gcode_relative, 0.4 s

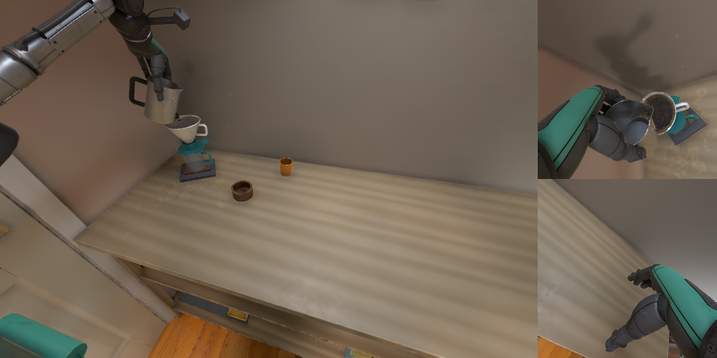R 364 -432 232, 0 0 -100, 100 0 0, 96, tips 15 -12 123, 21 106 124, 4 106 125, -13 107 122, -28 104 102. L 623 467 330, -5 16 -99, -91 -42 -2, 71, tips 16 -4 126, 21 -89 126, 4 -90 126, -13 -84 121, -27 -86 109. Base. Head 15 33. Camera 144 24 480, 73 23 -64, 26 -96 -3

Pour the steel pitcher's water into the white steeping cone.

T2 G91 G1 X-18.8 Y-91.5 Z-17.7 A-3.0 B-1.5 C0.0 S55.7
T2 M100 (thumb) 1.4 0.0 0.0
